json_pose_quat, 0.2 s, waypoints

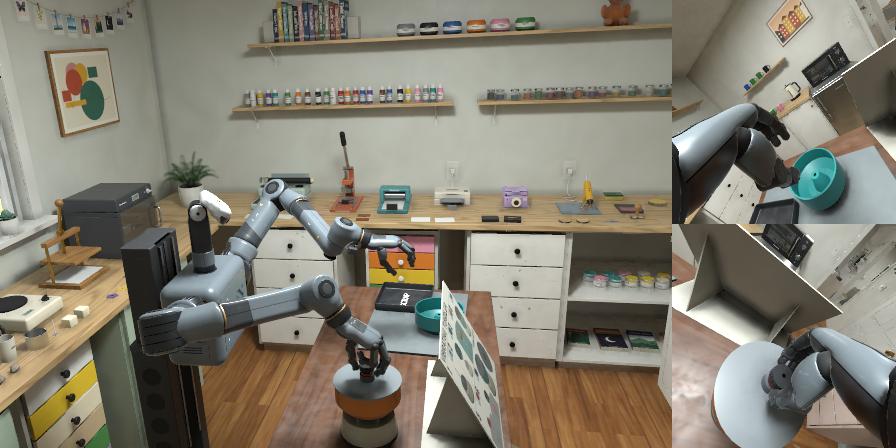R 551 -292 188, -1 2 -100, 99 -16 -1, 39, tips 17 19 124, 26 75 125, 6 74 125, -13 40 67. L 617 187 248, 45 9 -89, -87 -18 -46, 44, tips 17 -17 123, 26 -77 124, 6 -77 125, -15 -78 121. Base. Camera 688 -1488 943, -15 94 -31, 99 15 -5
{"right": {"position": [0.551, -0.292, 0.188], "rotation": [0.010, -0.760, -0.650, -0.003], "gripper": 0.039, "thumb": [0.017, 0.019, 0.124], "index": [0.026, 0.075, 0.125], "middle": [0.006, 0.074, 0.125], "ring": [-0.013, 0.040, 0.067]}, "left": {"position": [0.617, 0.187, 0.248], "rotation": [0.180, -0.753, 0.615, -0.150], "gripper": 0.044, "thumb": [0.017, -0.017, 0.123], "index": [0.026, -0.077, 0.124], "middle": [0.006, -0.077, 0.125], "ring": [-0.015, -0.078, 0.121]}, "base": [0.000, 0.000, 0.000]}

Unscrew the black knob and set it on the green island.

{"right": {"position": [0.552, -0.293, 0.190], "rotation": [0.006, -0.892, -0.453, -0.001], "ring": [-0.013, 0.040, 0.066]}, "left": {"rotation": [0.179, -0.753, 0.615, -0.151], "thumb": [0.017, -0.017, 0.124], "middle": [0.006, -0.078, 0.124], "ring": [-0.016, -0.078, 0.121]}}
